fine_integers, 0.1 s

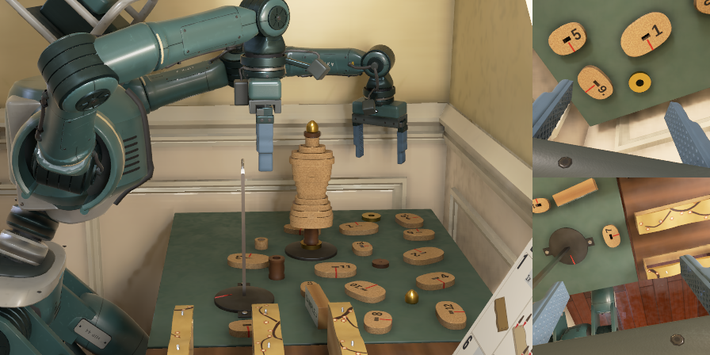R 368 -308 317, 0 0 -100, 0 -100 0, 110. L 642 232 174, 6 8 -99, -80 60 0, 91. Base. Camera 324 -1604 644, 4 96 -27, 100 -4 0
36843,-30821,31706,-31404,4,8,11000,64167,23197,17432,-13585,27273,725,9139,0,0,0

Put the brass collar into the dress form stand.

36853,-30808,31701,-31405,1,9,11000,64531,26291,14894,-15389,24639,2174,6039,-10,0,-1
